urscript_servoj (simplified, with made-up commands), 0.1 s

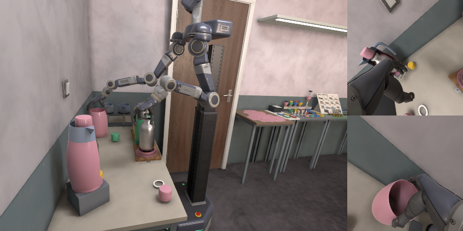R joints -1 43 32 35 -5 -40 -27, 665 -272 205, 0 0 -100, 100 1 0, 96, tips 16 -18 120, 21 110 122, 4 111 124, -13 106 122, -28 102 103. L joints -28 -16 49 116 23 -70 -17, 380 305 312, 0 0 -100, -100 -1 0, 64, tips 15 -7 124, 24 -86 125, 7 -86 125, -10 -40 66, -21 -39 60. Torso joints 829. Base. Camera 492 1215 635, -27 -92 -29, -96 26 8
right: servoj([-0.0238, 0.7462, 0.5616, 0.6086, -0.0917, -0.6897, -0.4775])
right: rq_move(0)
right: set_thumb([0.016, -0.018, 0.120])
right: set_index([0.021, 0.110, 0.122])
right: set_middle([0.004, 0.111, 0.124])
right: set_ring([-0.013, 0.106, 0.122])
right: set_little([-0.028, 0.102, 0.103])
left: servoj([-0.4935, -0.2740, 0.8587, 2.0200, 0.3927, -1.2135, -0.2944])
left: rq_move(85)
left: set_thumb([0.015, -0.007, 0.124])
left: set_index([0.024, -0.086, 0.125])
left: set_middle([0.007, -0.086, 0.125])
left: set_ring([-0.010, -0.040, 0.066])
left: set_little([-0.021, -0.039, 0.060])
set_torso([0.829])
set_base([0.000, 0.000, 0.0000])

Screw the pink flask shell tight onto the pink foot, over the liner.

right: servoj([-0.0607, 0.7261, 0.5580, 0.7373, -0.0947, -0.7902, -0.4505])
right: set_thumb([0.014, -0.007, 0.122])
right: set_index([0.021, 0.101, 0.125])
right: set_middle([0.004, 0.104, 0.125])
right: set_ring([-0.013, 0.103, 0.122])
right: set_little([-0.028, 0.103, 0.104])
left: servoj([-0.4925, -0.2765, 0.8583, 2.0215, 0.3949, -1.2128, -0.2943])
left: set_middle([0.007, -0.085, 0.125])
set_base([0.000, 0.000, -0.0001])
